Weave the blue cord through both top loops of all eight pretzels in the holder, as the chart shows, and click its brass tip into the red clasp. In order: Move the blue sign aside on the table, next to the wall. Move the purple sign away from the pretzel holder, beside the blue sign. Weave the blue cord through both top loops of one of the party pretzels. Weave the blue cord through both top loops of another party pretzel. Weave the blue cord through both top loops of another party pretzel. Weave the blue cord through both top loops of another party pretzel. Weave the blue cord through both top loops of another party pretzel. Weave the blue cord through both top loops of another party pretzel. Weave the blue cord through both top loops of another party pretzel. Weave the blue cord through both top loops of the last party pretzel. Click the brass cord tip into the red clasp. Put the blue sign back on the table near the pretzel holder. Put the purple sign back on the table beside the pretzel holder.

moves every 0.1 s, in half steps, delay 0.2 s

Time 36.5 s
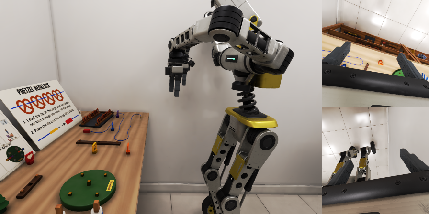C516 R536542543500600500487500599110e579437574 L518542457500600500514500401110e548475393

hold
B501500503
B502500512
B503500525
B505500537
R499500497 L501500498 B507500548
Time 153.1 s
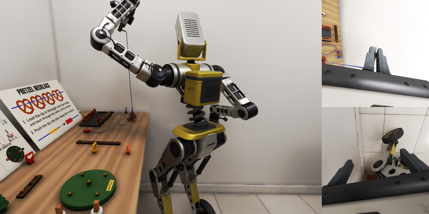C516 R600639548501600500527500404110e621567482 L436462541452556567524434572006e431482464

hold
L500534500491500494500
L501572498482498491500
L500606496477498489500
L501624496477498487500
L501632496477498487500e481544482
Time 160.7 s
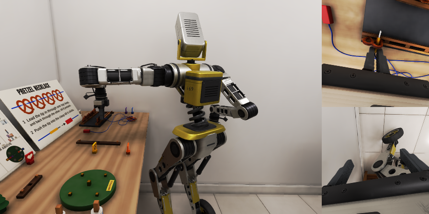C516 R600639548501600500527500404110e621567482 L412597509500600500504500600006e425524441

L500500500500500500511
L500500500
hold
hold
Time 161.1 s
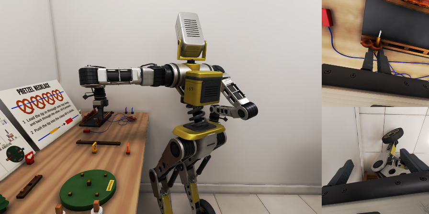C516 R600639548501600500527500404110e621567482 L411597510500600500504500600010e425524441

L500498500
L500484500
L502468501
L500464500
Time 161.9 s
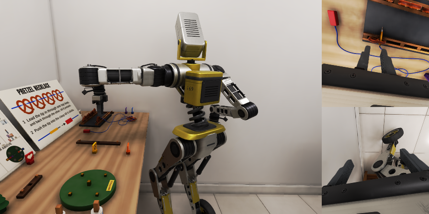C516 R600639548501600500527500404110e621567482 L409589510500600500504500600024e426523440

L473512502
L487522501
L496528499
L500520500
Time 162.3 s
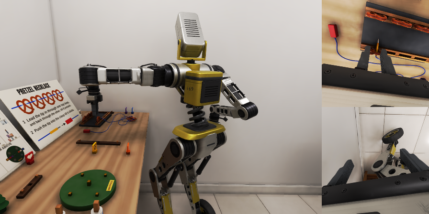C516 R600639548501600500527500404110e621567482 L402590510500600500504500600024e424523443

hold
L500500500
hold
L500500500500500500493
L502506507
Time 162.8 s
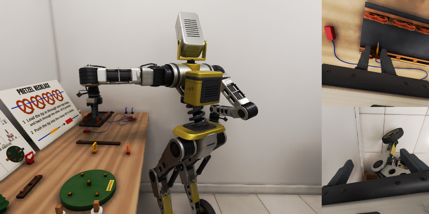C516 R600639548501600500527500404110e621567482 L401594510500600500504500600024e424523444

L501516513
L500536511
L501550503e495502513
L500538500e494498509
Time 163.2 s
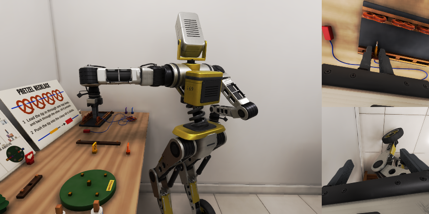C516 R600639548501600500527500404110e621567482 L401595511500600500504500600017e424523445

L500516500502500501482
hold
hold
hold
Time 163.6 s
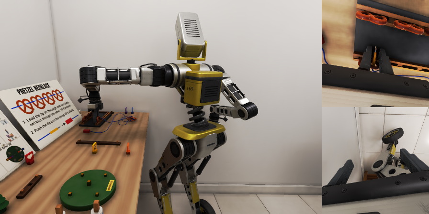C516 R599640548501600500527500404110e621567482 L402603512500600500504500600017e423524448

L498500499
L493500502
L487500501
L480500501
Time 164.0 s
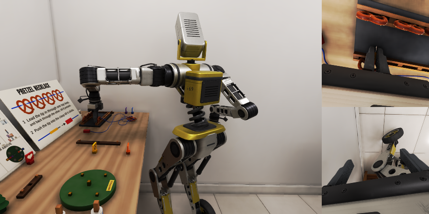C516 R600639548501600500527500404110e621567482 L401603512500600500504500600006e423524447

L474500501500500506500
L467498498501500537500
L465492495502500567500
L474490496505500560500
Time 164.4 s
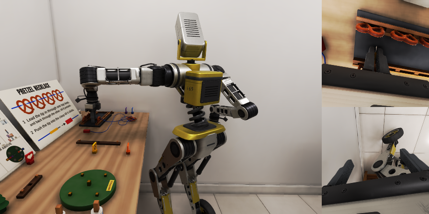C516 R600639548501600500527500404110e621567482 L396603512495600500504500600006e423524449

L487498501504500527511
L496504500
hold
L511502500498500484500
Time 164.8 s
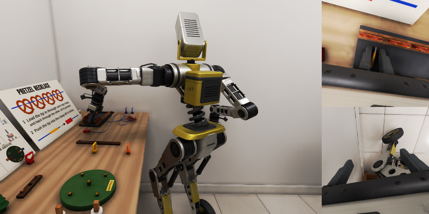C516 R600639548501600500527500404110e621567482 L392602512463593502504500600017e424524445

L525502497496500460500
L532500500498500450500
L534500500499500452500
L526502499500500468500
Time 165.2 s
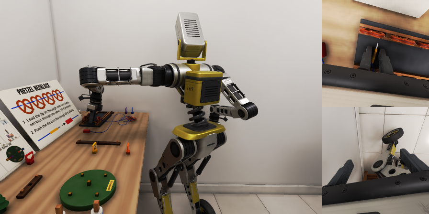C516 R600639548501600500527500404110e621567482 L395603511481598500504500600017e424524445

hold
L502500501499500497500
Re501500498 Le498492506
hold
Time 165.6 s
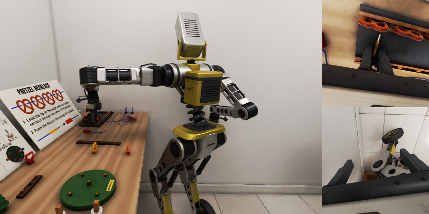C516 R600639548501600500527500404110e621567482 L399603511500600500504500600017e423524447

L500500500
hold
L504502500500502500500
L510502497500504500500
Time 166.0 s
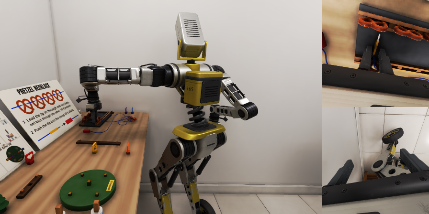C516 R600639548501600500527500404110e621567482 L399603511500600500504500600017e423523448

L510502497
L505500498500502500482
hold
hold
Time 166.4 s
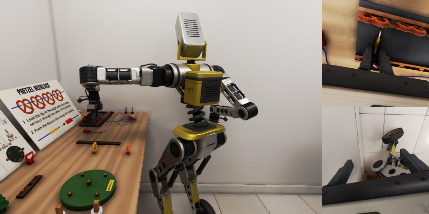C516 R600639548501600500527500404110e621567482 L401603511500600500505500600017e423523447

L499500502
hold
L497492501500474500500
L494476504500436500500
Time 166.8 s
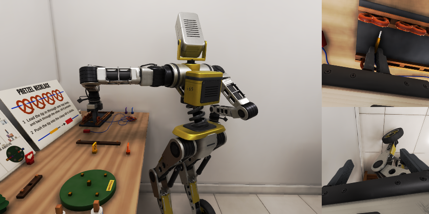C516 R600639548501600500527500404110e622567482 L401603511500600500506500600006e423523447

L491470507500414500500
L488472508500410500500
L487478506500408500500
L488482504500408500500
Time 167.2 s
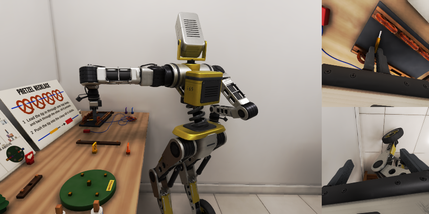C516 R600639548501600500527500404110e622567482 L400599512500600500459500591006e423523447

L489488502500408500500
Re500500500 L489496502500408500500e498492506
L489500500500408500500
L488498497500408500500
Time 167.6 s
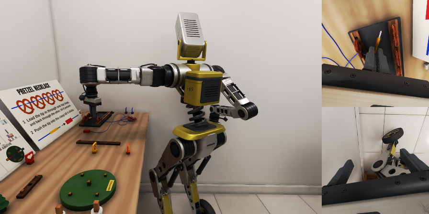C516 R600639548501600500527500404110e622567482 L397595513500600500410500543006e423523448

L488500493500408500500
L488500493500406500500
L488500491500406500500
L489498489500408500500
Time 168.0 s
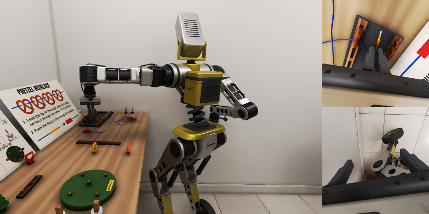C516 R600639548501600500527500404110e622567482 L394595512500600500403500475006e423522448

L492500488500408500500
L496504488500408500500e500498494
L498506489500408500500e501496492
L502506490500408500500e501500492
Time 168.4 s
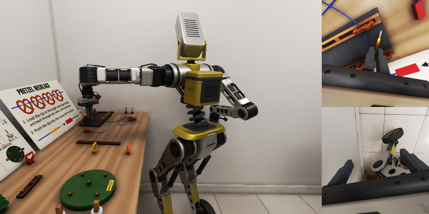C516 R600639548501600500527500404110e622567482 L392595510500600500442500418006e423523447

L503506493500432500500e501502492
L501502496500470500500e501502496
L499500497500492500500
L500500500
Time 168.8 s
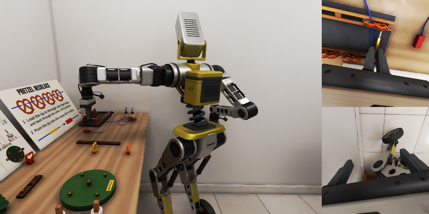C516 R600639548501600500527500404110e621567482 L393596508500600500495500400006e424523446

hold
hold
hold
L513502499
L527502498
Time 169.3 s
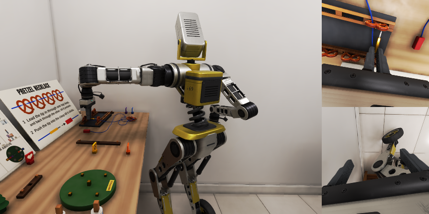C516 R600639548501600500527500404110e621567482 L393596508500600500496500400006e424523445

L530500499
L528500500
L527500498
L525500497
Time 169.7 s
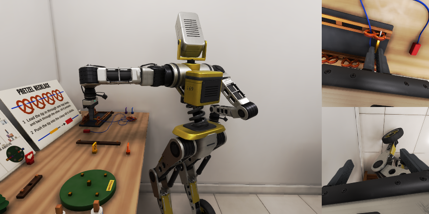C516 R600639548501600500527500404110e621567482 L397597508500600500496500400006e424523444

L518502498
L511504500
hold
L503502499500500500511
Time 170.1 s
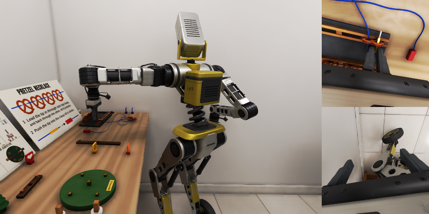C516 R600639548501600500527500404110e621567482 L402597507500600500496500400006e425523442

hold
L500498500
L498484499
L498468499
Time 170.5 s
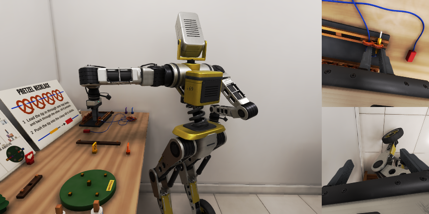C516 R600639548501600500527500404110e621567482 L403597507500600500496500400017e425523441

L500462500
L508466501500500500507
L529478498
L547492495
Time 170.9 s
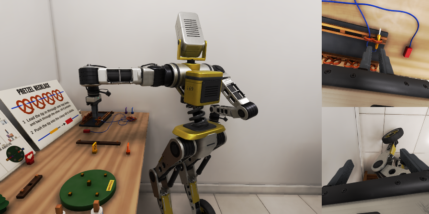C516 R600639548501600500527500404110e621567482 L403591507500600500496500400017e426523440

L541504495
L527514498
L513524499
L504528500
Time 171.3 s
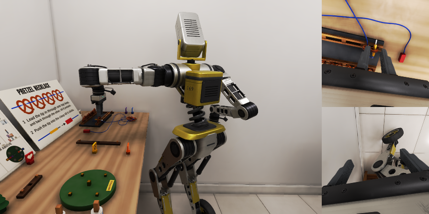C516 R600639548501600500527500404110e621567482 L411590506500600500496500400024e427523437

L500520500
hold
hold
hold
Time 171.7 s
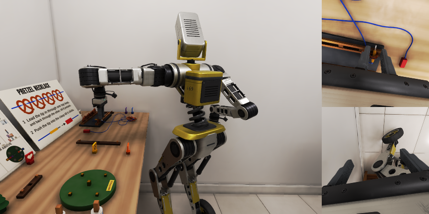C516 R600639548501600500527500404110e621567482 L412594506500600500496500400024e427523438

L500502500500500500493
L500508500
L500520500
L498530499
L496524500
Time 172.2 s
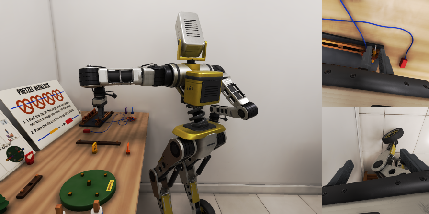C516 R600639548501600500527500404110e621567482 L412595506500600500496500400017e427523438

L496512500500500500482
hold
hold
hold
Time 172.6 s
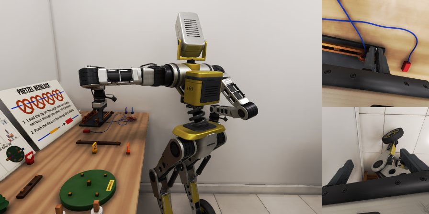C516 R600639548501600500527500404110e621567482 L411599506500600500496500400006e426524439

L502500501
L511498498
L524496499
L535498499
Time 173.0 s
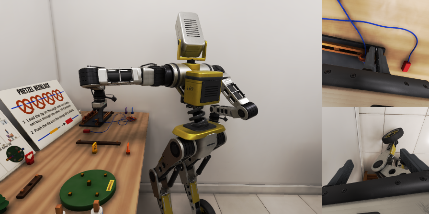C516 R600639548501600500527500404110e621567482 L411599506500600500496500400006e426524439

L537496498
L529474498
L518446498500502500500
L517426496500516500500
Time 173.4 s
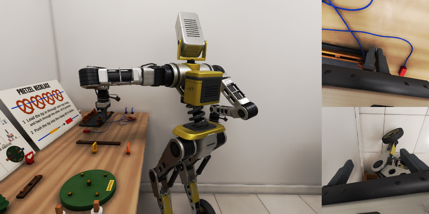C516 R600639548501600500527500404110e621567482 L418599506500600500496500400006e427524437

L522420494500532500500
L537438510498540499500
L551462533498542499500
L556484550498542499500
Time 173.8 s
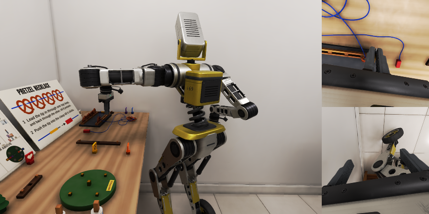C516 R600639548501600500527500404110e621567482 L422584505499600500484500401006e429523433

Re500502500 L556498554501542498500e474482561
L558504555501542498500
L555502556500542500500
L555506556500540500500
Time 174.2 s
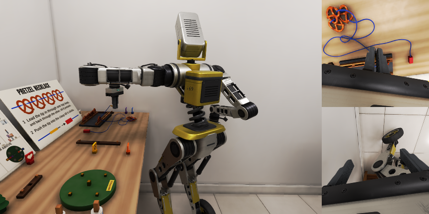C516 R600639548501600500527500404110e621567482 L432579513500600499457499410006e424521443

L552506555501540498500
L542504546501542498500
L527500534501542498500e497488546
L511488517502538501500
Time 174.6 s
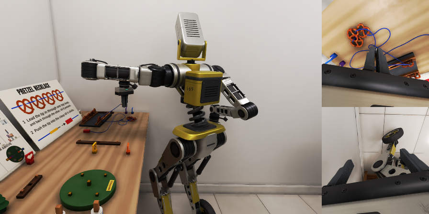C516 R600639548501600500527500404110e621567482 L446580527500600499429499430006e420517460

L497476501502536501500
L490460494500536500500
L487446495500536500500
L488440497502536501500
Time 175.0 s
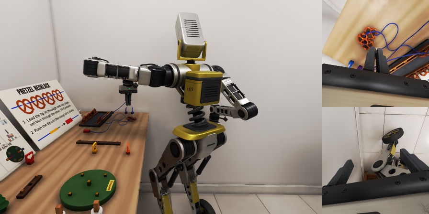C516 R600639548501600500527500404110e621567482 L449578531500600500411500454006e420515465

L488440497503534503500
L488440497503534503500
L487442499504536506500
L487442501506536507500
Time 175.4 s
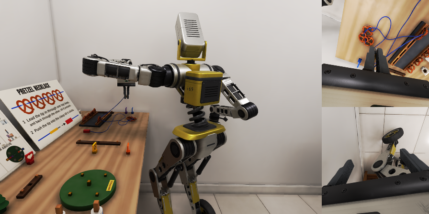C516 R600639548501600500527500404110e621567482 L447567530499600501403500477006e420513462

L487442501507536509500e506480491
L486442503509536510500
L488442504510536513500
L488442504509534514500
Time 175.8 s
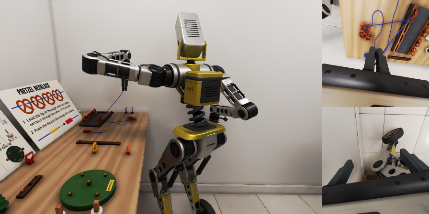C516 R600639548501600500527500404110e621567482 L443552530495600507400494507006e421509460

L487442506511534517500
L486442508512534518500
L486440508512534520500
L488438508509534521500
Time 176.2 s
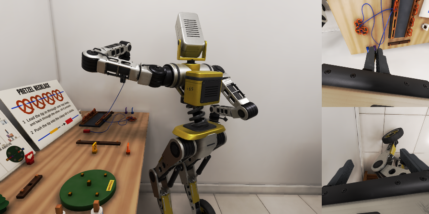C516 R600640548501600500527500404110e621567482 L441539531487598517407482533006e422507458

L490438509509534521500
L490438509511534521500e507482494
L488436508510532523500
L490434509508532524500
